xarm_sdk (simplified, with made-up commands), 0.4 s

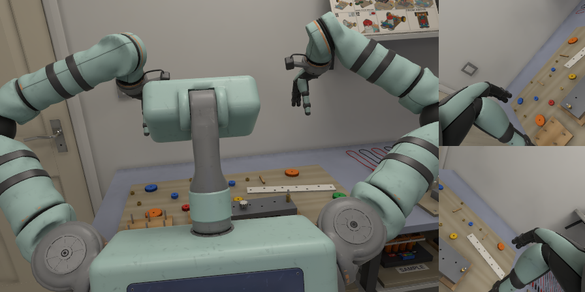R 460 -255 1189, 0 0 -100, 100 0 0, 81, tips 13 -10 103, 18 89 104, 3 90 105. L 424 136 1179, 0 0 -100, -100 0 0, 81, tips 13 10 103, 18 -89 104, 3 -90 105. Base. Camera -286 -1 1382, 93 -4 -36, -7 -100 -6
right.set_servo_cartesian([459.7, -254.8, 1189.1, -179.9, 0.0, 90.0])
right.set_gripper_position(850)
right.move_thumb(12.6, -10.3, 103.3)
right.move_index(17.8, 89.0, 104.3)
right.move_middle(3.4, 89.6, 105.3)
left.set_servo_cartesian([423.8, 136.3, 1178.9, 180.0, -0.1, -90.0])
left.set_gripper_position(850)
left.move_thumb(12.7, 10.3, 103.3)
left.move_index(17.8, -89.0, 104.3)
left.move_middle(3.4, -89.5, 105.2)
base.move(0.0, 0.0, 0.0)

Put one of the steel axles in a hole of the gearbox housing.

right.set_servo_cartesian([460.8, -258.2, 1187.7, -179.8, -0.1, 90.0])
left.set_servo_cartesian([425.0, 132.8, 1178.8, 179.9, 0.0, -90.0])
base.move(14.2, -113.4, 2.2)
